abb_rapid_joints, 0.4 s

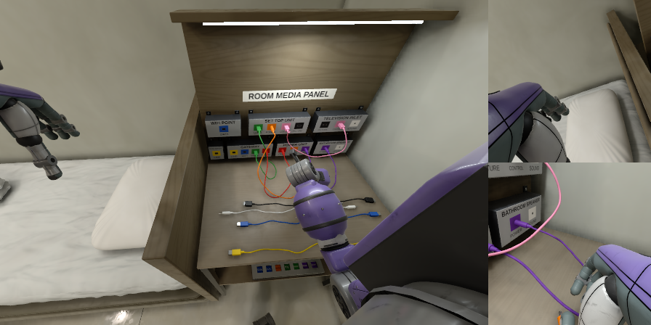R joints 16 13 15 109 -30 -91 101, 379 -464 847, 37 -19 -91, -36 -93 5, 14, tips 17 27 106, 17 67 108, 6 44 74, -10 40 66. L joints 98 45 -50 122 63 -107 61, 468 152 1187, 0 0 -100, -100 0 0, 96, tips 15 12 123, 21 -106 124, 4 -106 125, -13 -107 122. Torso joints 484. Base. Head -27 46. Camera 131 -36 1376, 62 -31 -72, -45 -89 0
T_ROB_R: MoveAbsJ [15.6,12.5,15.0,108.9,-29.8,-91.3,100.9], vmax, fine, tool0;
T_ROB_R: g_MoveTo 13.6;
T_ROB_R: Set_thumb [17.3,27.0,106.2];
T_ROB_R: Set_index [17.3,67.5,107.8];
T_ROB_R: Set_middle [6.0,43.7,74.1];
T_ROB_R: Set_ring [-10.0,40.1,65.8];
T_ROB_L: MoveAbsJ [98.0,45.0,-49.7,121.6,63.0,-107.4,60.6], vmax, fine, tool0;
T_ROB_L: g_MoveTo 96.0;
T_ROB_L: Set_thumb [15.1,12.0,123.1];
T_ROB_L: Set_index [21.1,-105.7,124.2];
T_ROB_L: Set_middle [4.0,-106.2,125.3];
T_ROB_L: Set_ring [-12.5,-106.9,121.5];
Set_torso [483.6];
Set_base [0.0,0.0,0.0];
Set_head [-26.8,45.8];

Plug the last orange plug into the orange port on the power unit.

T_ROB_R: MoveAbsJ [23.3,8.5,12.1,100.4,-40.0,-99.7,116.5], vmax, fine, tool0;
T_ROB_R: g_MoveTo 13.8;
T_ROB_R: Set_thumb [17.3,26.8,106.2];
T_ROB_R: Set_index [17.3,67.5,107.7];
T_ROB_R: Set_middle [6.0,43.9,74.5];
T_ROB_R: Set_ring [-10.0,39.9,65.8];
T_ROB_L: MoveAbsJ [97.9,45.0,-49.8,121.6,63.0,-107.4,60.6], vmax, fine, tool0;
